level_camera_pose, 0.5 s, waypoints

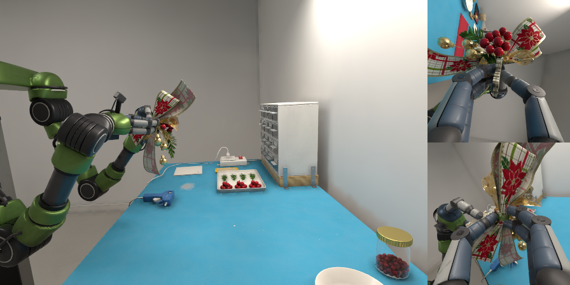R -198 47 714, 61 8 79, 73 31 -60, 9, tips 0 -11 145, 12 19 148, -12 11 144. L -216 48 765, 41 5 -91, 10 -99 -1, 1, tips 0 8 144, 12 -10 146, -12 -10 147. Camera 364, -1 17 99, 100 6 0
R451512428561508579573531440009t500500500i500500500m500500500 L446512441541505409510401499001t500500500i500500500m500500500

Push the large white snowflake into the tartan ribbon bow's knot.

R451512429562508578573531439000t500499500i500493498m500488502 L446512441541505409510401499000t500470480i500526486m500526486
